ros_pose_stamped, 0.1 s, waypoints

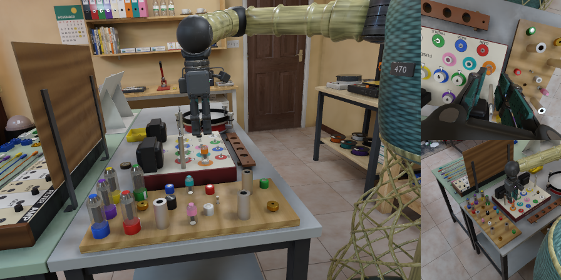R 628 -146 165, 0 0 -100, 7 100 0, 29. Base. Camera 658 527 361, -7 -94 -33, -99 10 -6
pose: {position: {x: 0.6284, y: -0.1461, z: 0.1651}, orientation: {x: -0.033, y: -0.999, z: 0.001, w: 0.001}}
gripper: {position: 0.0285}
base: {forward: 0.0000, left: 0.0000, turn_left: 0.000}

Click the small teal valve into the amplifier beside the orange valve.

pose: {position: {x: 0.6513, y: -0.1010, z: 0.1975}, orientation: {x: -0.036, y: -0.999, z: 0.004, w: 0.002}}
gripper: {position: 0.0315}
